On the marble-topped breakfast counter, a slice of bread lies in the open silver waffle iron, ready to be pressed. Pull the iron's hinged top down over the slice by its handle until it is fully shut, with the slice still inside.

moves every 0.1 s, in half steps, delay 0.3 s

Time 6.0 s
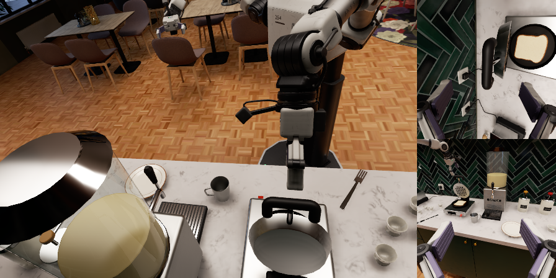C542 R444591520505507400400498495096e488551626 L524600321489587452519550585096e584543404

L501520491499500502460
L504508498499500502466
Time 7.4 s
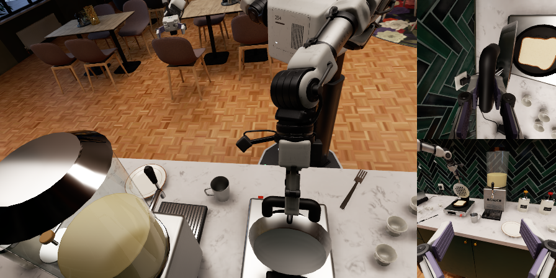C542 R444591519505507400400498495096e488551626 L523611316488585449519552583021e581549401

L523542588481500505500
L522550585483500506500
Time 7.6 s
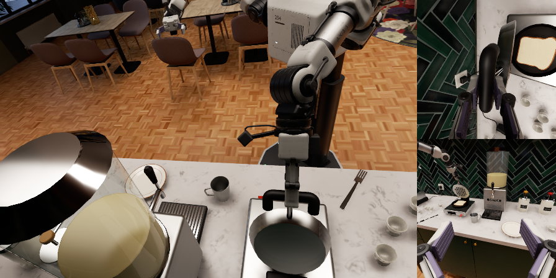C542 R444591519505507400400498495096e488551626 L524613322488582445518557580021e585545403

L521556579482500503500
L519564574479498504500
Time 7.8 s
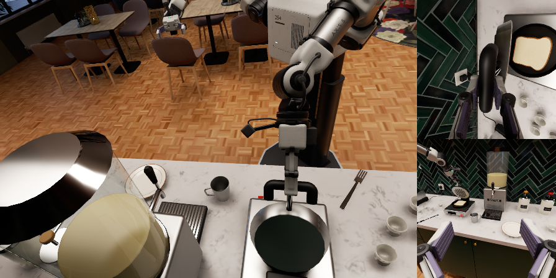C542 R444591519505507400400498495096e488551626 L526617330486577438517564575021e589539406

L520572569479500504500
L518578564479500504500
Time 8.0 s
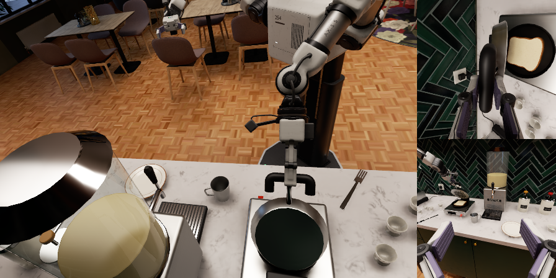C542 R444591519505507400400498495096e488551626 L528622339484572432516569570021e591536408

L515582557479500504500
L513586549479500504500
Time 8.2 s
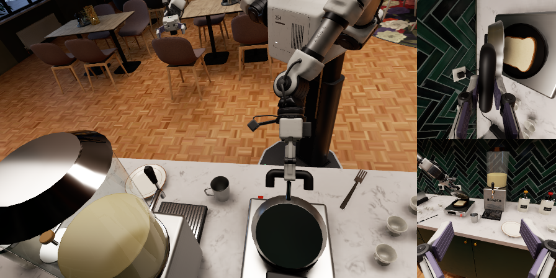C542 R444591519505507400400498495096e488551626 L529629347484566426514575564021e589536409

L513588542479500504500
L510586534479500504500
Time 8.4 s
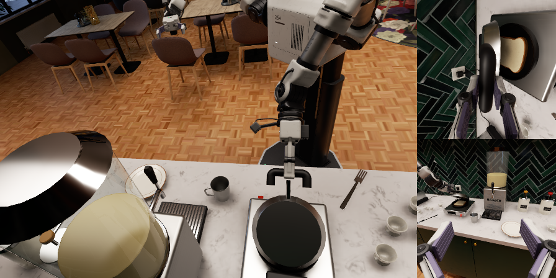C542 R444591519505507400400498495096e488551626 L531637353482559421513581558021e584538410

L509578524482500503500
L507564516485500503500
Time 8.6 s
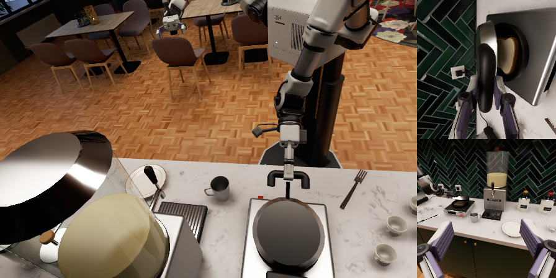C542 R444591519505507400400498495096e488551626 L532646358481552417511585551021e575543410

L506548510490498501500
L504532505493498500500
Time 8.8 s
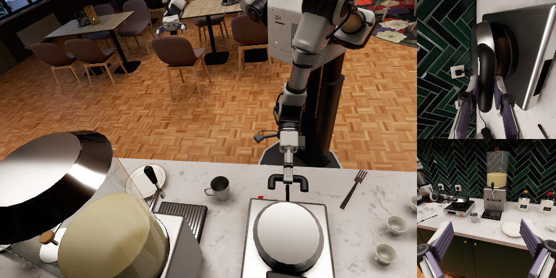C542 R444591519505507400400498495096e488551626 L533655361480545413509589544021e564552410

L503520502
L503512502498500499500
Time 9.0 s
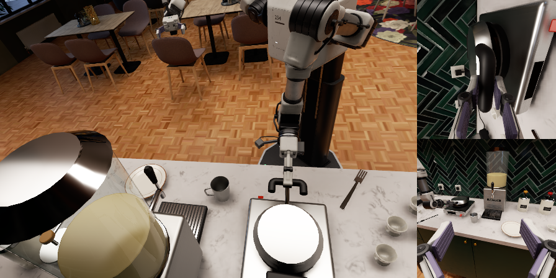C542 R444591520505507400400498495096e488551626 L533662363479540411508592539021e557560410

L503510502
L503508502498500499500
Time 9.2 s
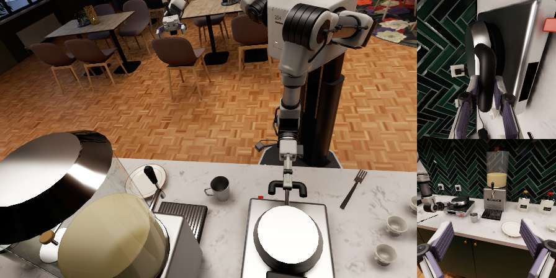C542 R444591520505507400400498495096e488551626 L533665363480538410508593537021e553565410

L503508502
L503508502
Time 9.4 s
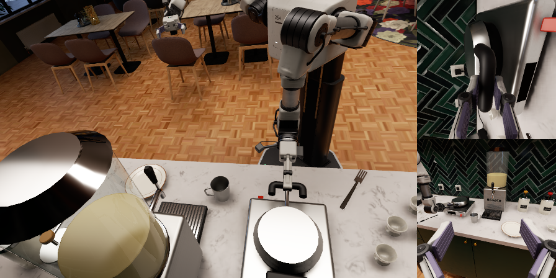C542 R444591520505507400400498495096e488551626 L533666363480537409508593536021e552567410

L503506502500500500500
L502504501
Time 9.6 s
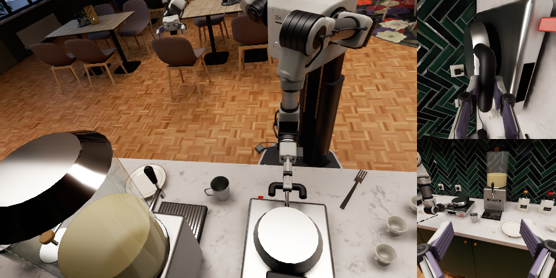C542 R444591519505507400400498495096e488551626 L533667363480536409508593535021e551569410

hold
hold
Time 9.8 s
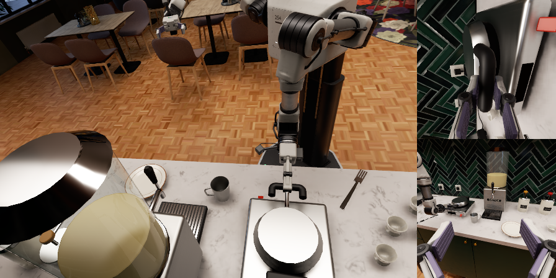C542 R444591520505507400400498495096e488551626 L533668363480536409508593535021e551570410

hold
L504502500500500500525
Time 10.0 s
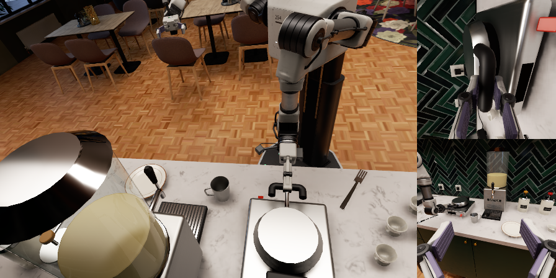C542 R444591520505507400400498495096e488551626 L533668363480536409507593535021e551570410

L504498500
hold
L503494502502500501540
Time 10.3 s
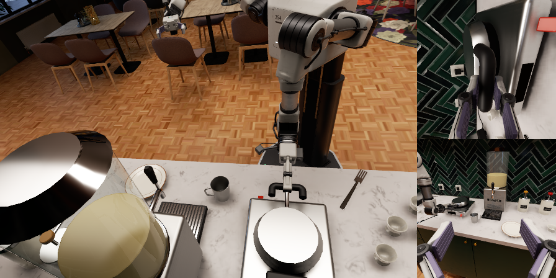C542 R444591520505507400400498495096e488551626 L533668363480536409507593535021e551570410

L508492514505500499540
L509484528511500497539
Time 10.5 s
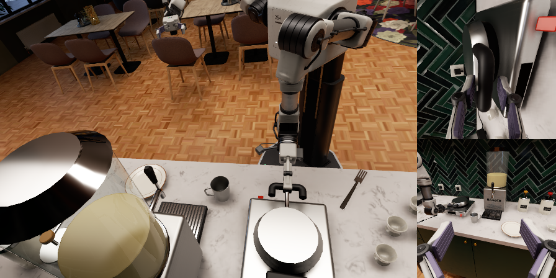C542 R444591520505507400400498495096e488551626 L533668363480536409508593535045e551570410

L512462544521500496500
L512438551531500495500
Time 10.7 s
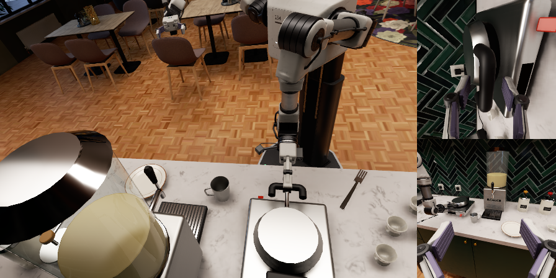C542 R444591520505507400400498495096e488551626 L533668364480536409507593535057e551570410

L512420546535500492500
L510416534535500492500
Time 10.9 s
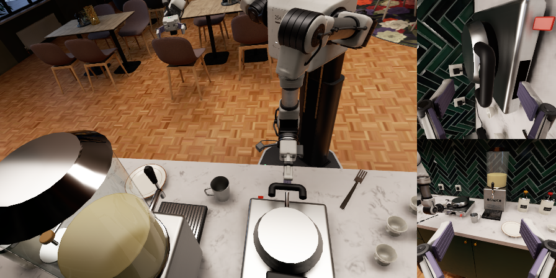C542 R444591519505507400400498495096e488551626 L534666366480539410508592538096e551566412

L508432518527500493500
L505456507518500497500
